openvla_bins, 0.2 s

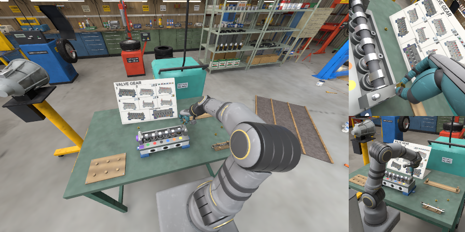R 55 38 692, -1 71 70, -74 -48 47, 2, tips 13 28 104, 14 48 105, 5 38 53. Base. Camera 652, 0 -72 -70

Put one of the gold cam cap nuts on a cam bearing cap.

128 128 128 128 177 176 1 128 128 128 128 128 128 128 128 128 128 128 128
